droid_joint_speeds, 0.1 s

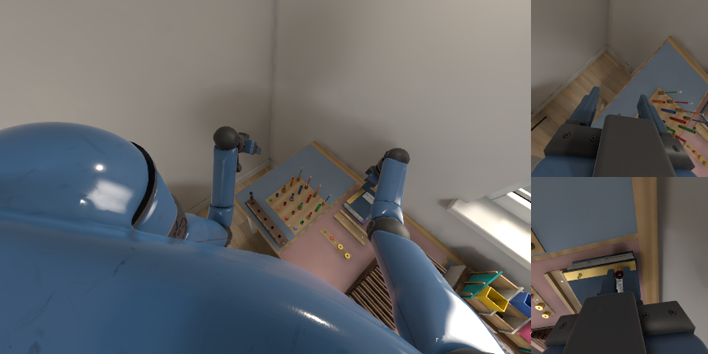R joints 2 40 53 0 -92 -64, 660 -237 848, 0 0 -100, 89 -47 0, 15. L joints 16 5 130 9 -102 -2, 511 301 1006, 56 0 -83, 12 -99 9, 70. Torso joints 685. Base. Camera 92 29 1595, 47 22 -86, 43 -90 0

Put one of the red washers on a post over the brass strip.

[0.00, 0.00, 0.00, 0.00, 0.00, 0.00, 0.91, 0.00, 0.00, 0.00, 0.00, 0.00, 0.00, 0.26, 0.000, 0.000, 0.000, 0.00]
